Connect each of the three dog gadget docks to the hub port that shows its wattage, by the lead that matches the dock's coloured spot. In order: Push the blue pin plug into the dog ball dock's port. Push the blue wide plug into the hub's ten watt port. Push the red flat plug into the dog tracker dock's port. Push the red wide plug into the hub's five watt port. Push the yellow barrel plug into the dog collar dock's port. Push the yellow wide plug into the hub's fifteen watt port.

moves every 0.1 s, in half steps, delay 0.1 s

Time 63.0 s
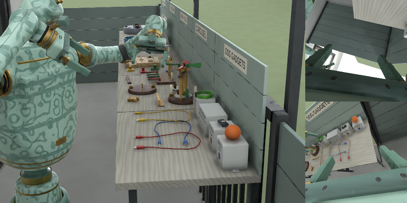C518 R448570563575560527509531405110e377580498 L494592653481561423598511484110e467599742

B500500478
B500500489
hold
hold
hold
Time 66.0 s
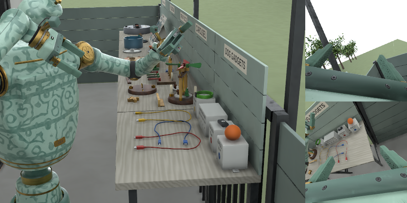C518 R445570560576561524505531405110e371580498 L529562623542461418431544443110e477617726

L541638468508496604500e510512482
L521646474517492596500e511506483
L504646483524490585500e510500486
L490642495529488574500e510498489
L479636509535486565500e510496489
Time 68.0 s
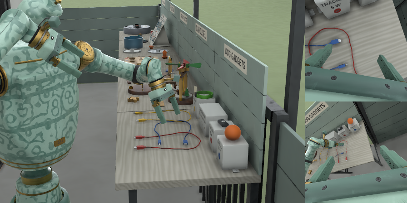C518 R445570560576561524505531405110e371580498 L517643638536591478449499414110e482619717

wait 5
L498502501
hold
hold
L498508504500506500496
L494514509500512500487
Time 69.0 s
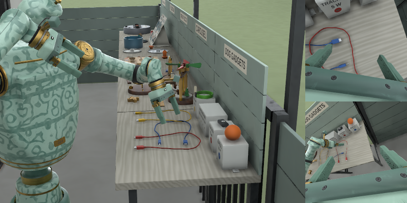C518 R445570560576561524505531405110e371580498 L517644639536591478448500415106e482619718

L491520515498522501500
L487526520499530503489
L486530523501534502500
L485534524500536500488
L483534525500538500500e468490540
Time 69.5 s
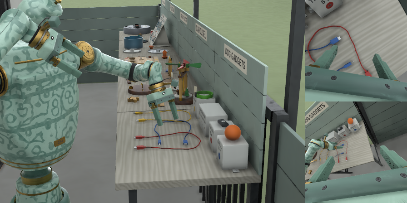C518 R445570560576561524505531405110e371580498 L514650644528591470427500432074e475617727

L484534527501540502489
L486534526501540502500
L485534524501538502489
L485532524501538502500
L484532527500538500489e480490520
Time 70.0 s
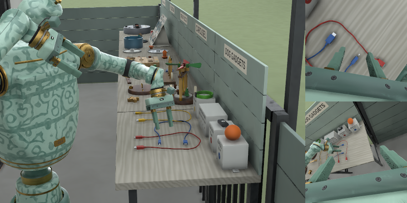C518 R445570560576561524505531405110e371580498 L510659650515592463408500462052e468614735

L483534525500538500500e482494516
L485534524501538502491e487494513
L486532523501536502500e489498509
L488528522500534500496
L489522517500526500500
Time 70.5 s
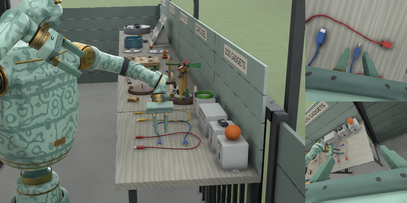C518 R445570560576561524505531405110e371580498 L506667657502592460400500495028e464614739

L493516512500516500500
L494510506500508500500
hold
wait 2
L500504500
L501506497
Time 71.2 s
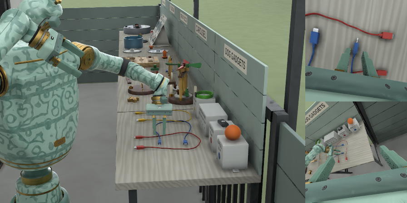C518 R445570560576561524505531405110e371580498 L505669658499592460400500502028e463615739

L501510497500500500497
L500512500
L500512500
L499510498500498500500
L499510498
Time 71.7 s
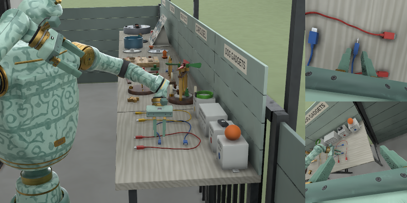C518 R445570560576561524505531405110e371580498 L505671658499592460400500502025e463617738

L499510498
L501510497
L501510497
L500512496
L500512496
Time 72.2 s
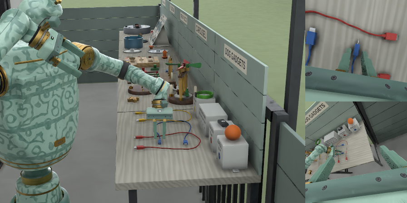C518 R445570560576561524505531405110e371580498 L505674657499592460400500502025e463619737

L501512497
L499512498
L498512497
L500512496
L500512496
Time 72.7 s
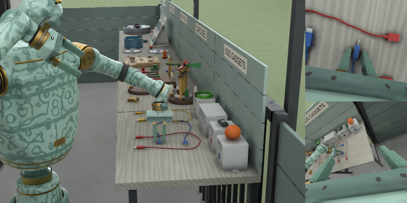C518 R445570560576561524505531405110e371580498 L505676656499592460400500502025e463621736

L500502500
hold
L500502500
hold
hold
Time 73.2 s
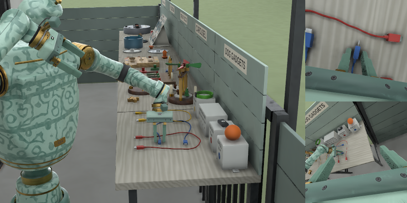C518 R445570560576561524505531405110e371580498 L505676656500592460400500502025e463621736

hold
L500502500500500500475
hold
hold
hold
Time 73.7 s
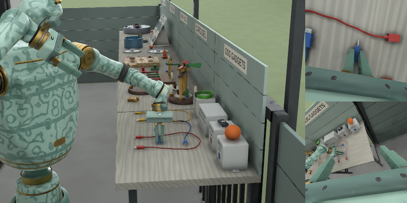C518 R445570560576561524505531405110e371580498 L505676656499592460400500502011e463621736

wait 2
L501492497500494500500
L505482492500488500500
L514474484502478499500
L520472475502470499500
L525474469500464500500
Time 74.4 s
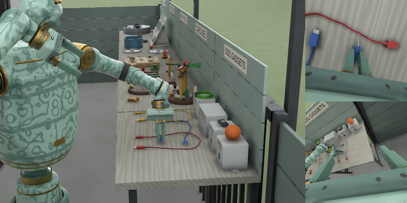C518 R445570560576561524505531405110e371580498 L508671653506592461401500486011e465620735

L528478465500462500500
L528482465500462500500
L528486463499462498500
L528492463501460497500
L530496462502460499500
